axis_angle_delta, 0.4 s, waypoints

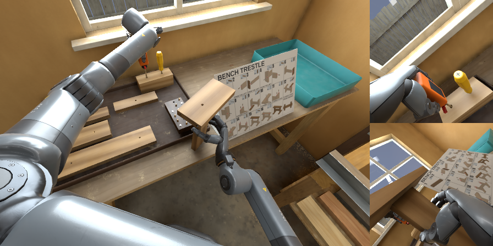R 488 66 1005, 38 93 2, 93 -38 1, 63, tips 17 7 124, 27 87 125, 6 87 125, -16 87 121. L 769 428 1041, 1 2 -100, -77 -64 -2, 35, tips 16 -20 123, 26 -71 125, 6 -72 125, -14 -63 121. Base. Camera 120 22 1499, 57 17 -80, 29 -96 0

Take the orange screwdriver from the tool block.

right position: 0.0 -0.2 -0.6; rotation: -0.44 0.90 -0.02 1.0; gripper: 4.8; thumb: 0.4 4.8 -1.3; index: 0.1 -2.8 -0.4; middle: -0.1 -1.7 -0.3; ring: -0.3 -0.7 0.0
left position: 0.0 -0.2 5.6; rotation: -0.38 0.93 -0.05 0.4; gripper: 2.1; thumb: 0.5 -4.0 -1.5; index: -0.3 3.1 -1.2; middle: 0.0 1.9 -0.7; ring: 0.0 0.0 0.0
base: 0.0 0.0 0.0
